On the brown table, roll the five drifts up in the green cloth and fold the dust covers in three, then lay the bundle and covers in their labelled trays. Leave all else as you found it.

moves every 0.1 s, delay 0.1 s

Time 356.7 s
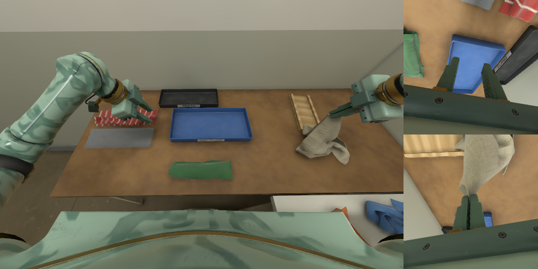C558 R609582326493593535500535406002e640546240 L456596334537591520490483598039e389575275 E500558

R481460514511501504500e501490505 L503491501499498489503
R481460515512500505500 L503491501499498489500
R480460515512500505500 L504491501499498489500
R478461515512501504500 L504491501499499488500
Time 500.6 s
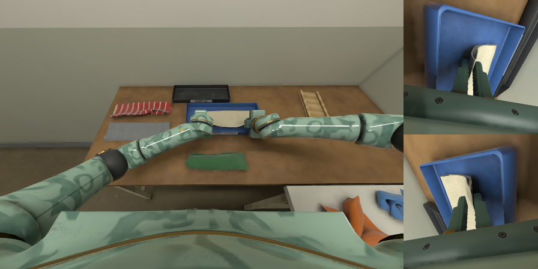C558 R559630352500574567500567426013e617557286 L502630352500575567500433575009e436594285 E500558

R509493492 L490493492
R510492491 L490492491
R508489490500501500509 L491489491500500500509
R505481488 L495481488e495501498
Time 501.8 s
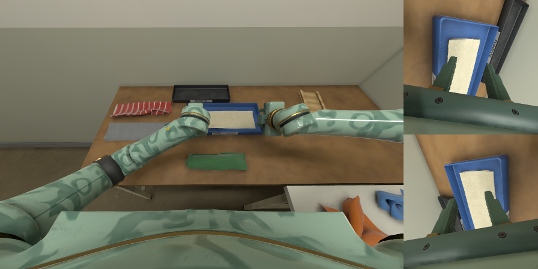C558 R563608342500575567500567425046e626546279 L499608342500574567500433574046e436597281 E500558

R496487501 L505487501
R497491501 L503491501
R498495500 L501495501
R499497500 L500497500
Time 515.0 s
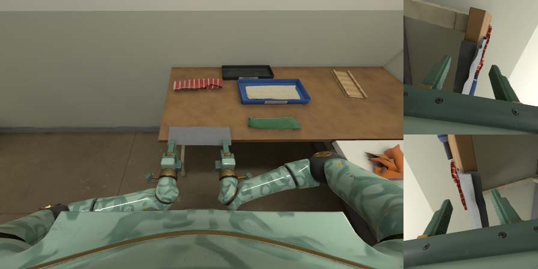C558 R527635324500521598500598479065e591591281 L472635324500521598500402521065e405602249 E500558

R500499511 L500499512
R500499510 L500499509
R500500507 L500499506
R500500504 L500499504
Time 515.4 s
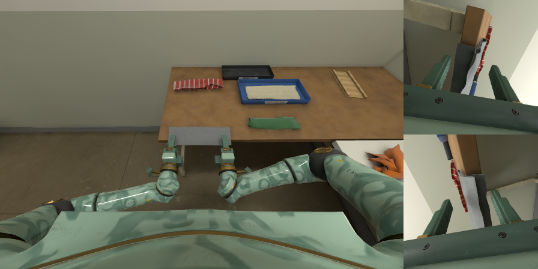C558 R527635329500521598500598479065e590589284 L472635329500521598501402521065e406602252 E500558

hold
hold
hold
R500501499503500500497 L500501499503500500497
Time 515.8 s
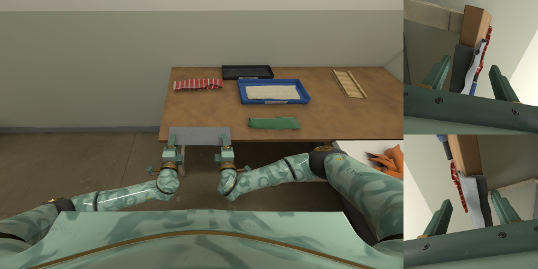C558 R527635330500521598500598479065e590588284 L472635330500521598501402521065e407602253 E500558

R500503499506500500488 L500503499506500500487
R500505498510500500500 L500504498510500499500
R500505497512500500500e488511493 L499504498512500499500
R500502500510500500500 L500503500510500500500
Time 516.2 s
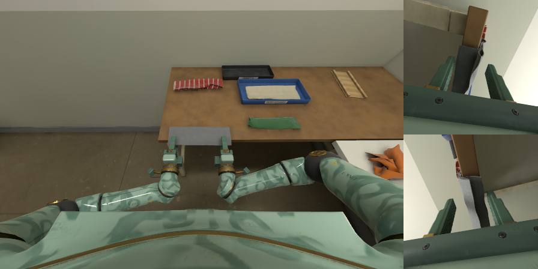C558 R528637330500510599500599490053e588591282 L472637330500510600500400510052e408603252 E500558

R500499504507500500500 L501500503507501500500
R500497504504500500500 L500497504504501500500
R500496502502500500497 L500496502502500500500
R500496499 L500496499
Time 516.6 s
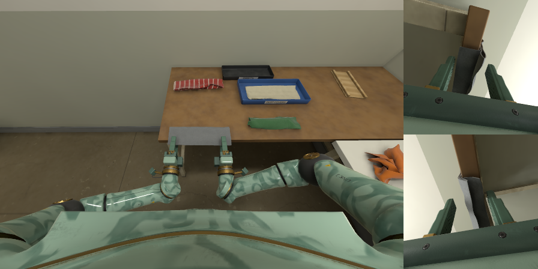C558 R527636331500501600500600499053e585593281 L472637331501500600500400500052e411604252 E500558

R500496496 L500496496
R500496495 L500495495
R500495494 L500495494
R500495494 L500496495
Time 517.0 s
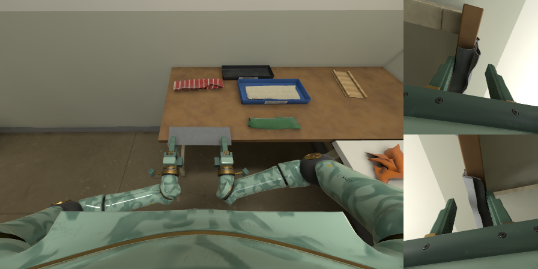C558 R528635329500500600500600500050e586593281 L472635330501500600500400500052e410604251 E500558

R500495495 L500495495
R500495495 L500494495
R500494495 L500494495
R500493496 L500494497
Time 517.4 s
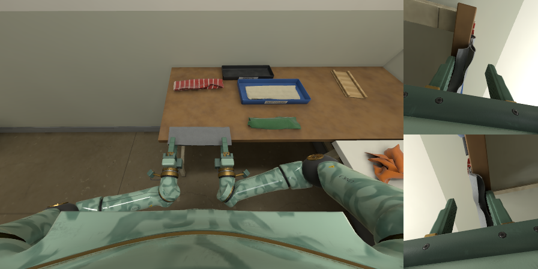C558 R527633327500500600500600500050e587593280 L472633327501500600500400500052e409604250 E500558

R500493498498501500500 L500493498498500500500
R500495502497501500500 L500494501497500500500
R500496505497500500500 L500496504497500500500e497497506
R500498507497500500500 L500498507497500500500
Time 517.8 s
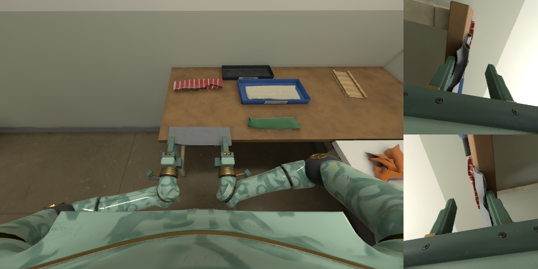C558 R528630327501503600500600497050e589593280 L472630327501503600500400503052e407603250 E500558

R500499508 L500499508498500500500
R500499506499500500500 L500499506499500500500
R500500504 L500499505499500500500
R501500502499500500500
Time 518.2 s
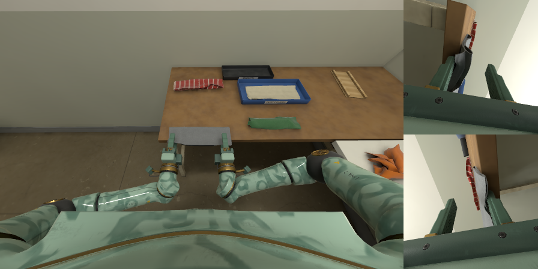C558 R527630330501506600500600494050e589591282 L472630330501506600500400506052e407602252 E500558

hold
R500499500
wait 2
L500500499
L500499497
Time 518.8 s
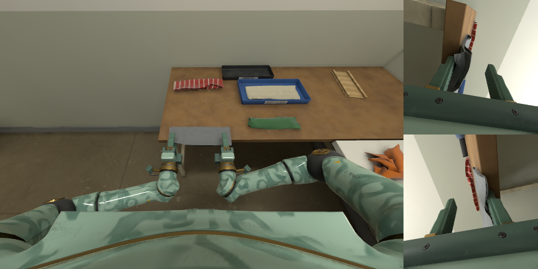C558 R528630331501507600500600493050e589590283 L472630331501507600500400507052e407602252 E500558

L500499496501500500500
L500499495
L500499494502499500500
L500499494
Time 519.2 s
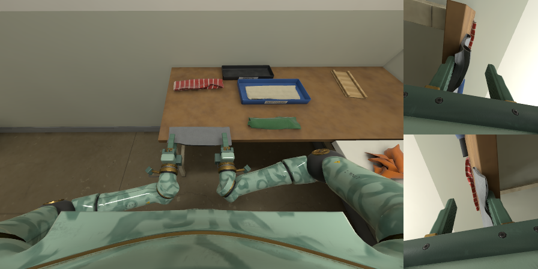C558 R528630331501507600500600493050e589590283 L472629329501505600500400505052e407602252 E500558

L501500496501500500500
L500500498
hold
L500499499
hold
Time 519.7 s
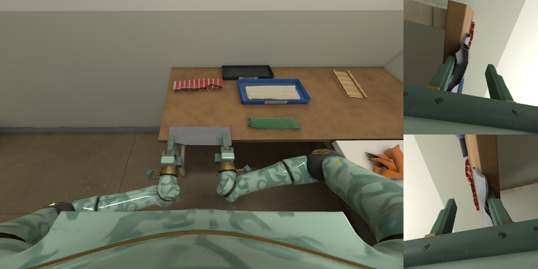C558 R528630331501507600500600493050e589590283 L472629327500504600500400504052e407603250 E500558

hold
R500502500500499500491 L500502500501500501489
R499505500500499500481 L500505500501500501479
R500505499e496500502 L500505500
R500505499500500500490 L500505499500500500490
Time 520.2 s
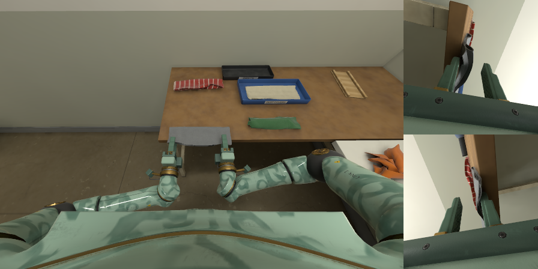C558 R527631331500507600500600493031e589590283 L472630327500503600501400503031e408603250 E500558

R499505500 L500505499
R500506499500500500491 L500505500500500500490
R500505499 L500505501500500500491
R500504499500500500496 L500505502500500500497
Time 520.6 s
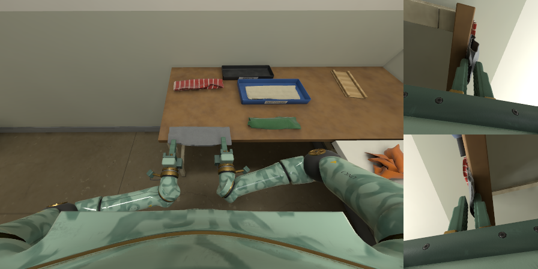C558 R527633330500507600500600493012e588591283 L472633327500503600501400503011e408604250 E500558

R500504499 L500504502
R500504499500500500497 L500503501
L500501501500500500497
R500500500499500500505 L500500500
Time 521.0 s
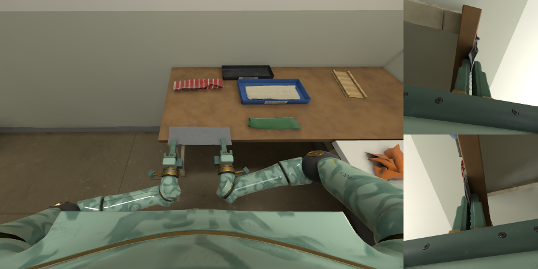C558 R527635330500506600500600494003e587592282 L472635328500503600501400503006e409604250 E500558

L500500500499500500505
R500500500500500500495 L500500500499500500495
hold
hold
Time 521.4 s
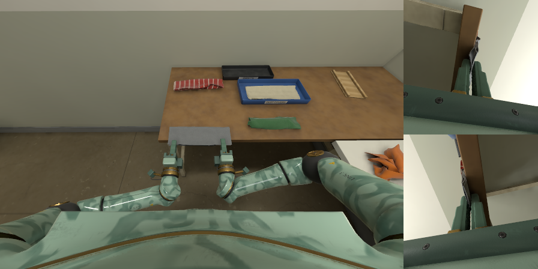C558 R527635330500507600500600493003e587592282 L472635328500504600501400504003e409604250 E500558

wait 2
R500499499 L500499499
R500497499 L500497499
R500495500 L500495500
R501494500 L500494500
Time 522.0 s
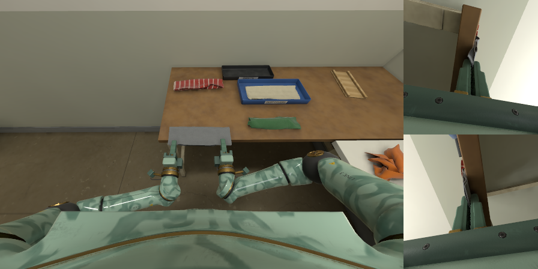C558 R527635330500507600500600493003e587592282 L472634328500504600501400504003e409604250 E500558

R501493500 L500493500
R500493500 L500493500
R499495500 L500495500
hold
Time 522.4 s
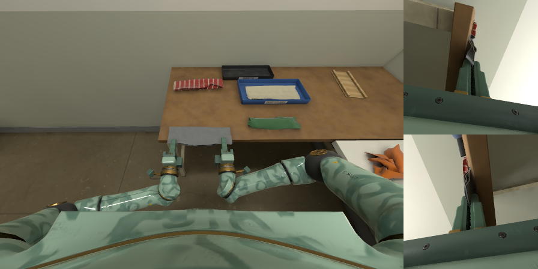C558 R527632330500507600500600493003e588591283 L472632328500504600501400504003e408604250 E500558

R500499500
hold
R500499500
R500498501499500500500 L500498500499500500500
R500495501497500500500 L500496501497500500500
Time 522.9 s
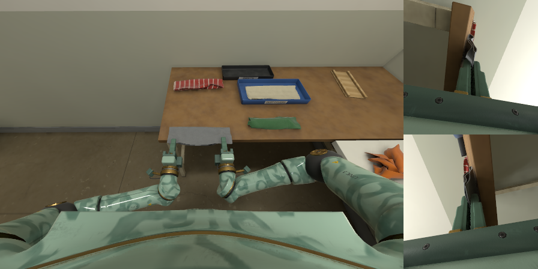C558 R527632330500507600500600493003e588591283 L472631328500504600501400504003e408603250 E500558

R500492502495500500500 L500492503495500500500e494496506
R501489504493500499500 L500488505492500500500
R501485506491501499500e508485511 L500486506489500499500
R500483506489501500500 L501484506488500499500
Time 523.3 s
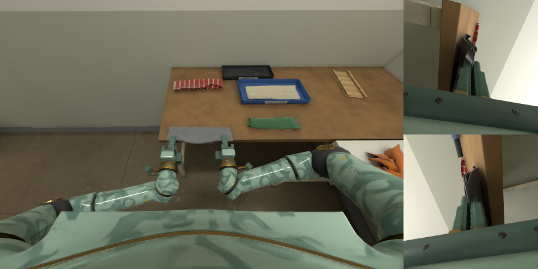C558 R527627332500516599500599484003e591587285 L472627330500514599500401514003e406602252 E500558

R500482506489501500500 L500483506488500500500
R500482506489500500500 L500483506488500500500
R501481507489500500500 L501482507489500500500
R500481507489500500500 L501481507489500500500
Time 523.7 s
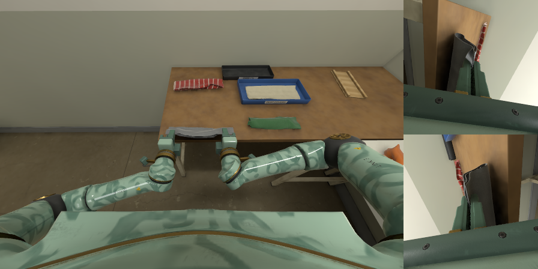C558 R527619334500533595500595467003e595580289 L472620333500532595500405532003e404600255 E500558

R500479508490501500500e505482510 L500479507489500500500
R500477509490501500500 L500477508490500500500
R501477509490500500500 L501477510490500500500
R502477510490500500500 L502478510490500500500e513500518
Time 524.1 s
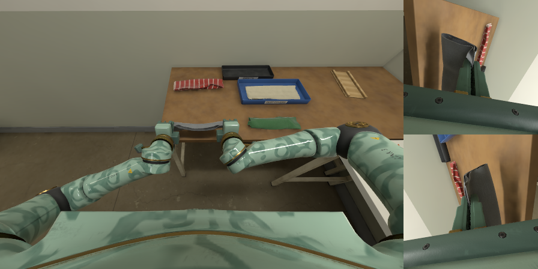C558 R527610338501547588500588453003e598573293 L472610337501546589500411546003e406599259 E500558

R505478512491501500500 L505478511490500500500e518500520
R509480514491501500500 L509480514491500500500
R516483517493500500500 L516482518493500500500
R522485521495500500500 L522485521495499500500
